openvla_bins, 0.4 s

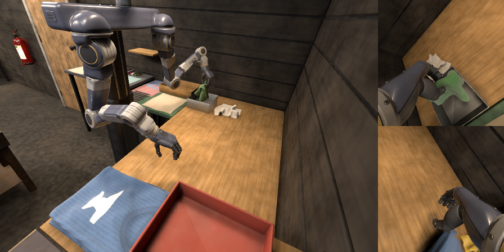R -94 120 741, -5 83 55, 99 -3 14, 45, tips 15 16 124, 21 77 125, 4 77 125, -13 77 122, -27 80 110. L 120 -311 1315, -21 74 64, -78 -52 35, 7, tips 12 -37 123, 21 -59 126, 4 -59 125, -13 -55 122, -28 -55 109. Base. Camera 1469, 5 -83 -55

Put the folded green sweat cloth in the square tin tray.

128 128 128 128 128 128 121 128 128 128 128 128 128 128 128 128 128 128 128 128 128 128 124 110 160 126 112 112 0 128 128 128 128 128 128 128 128 128 128 128 128 128 128 128 128 128 128
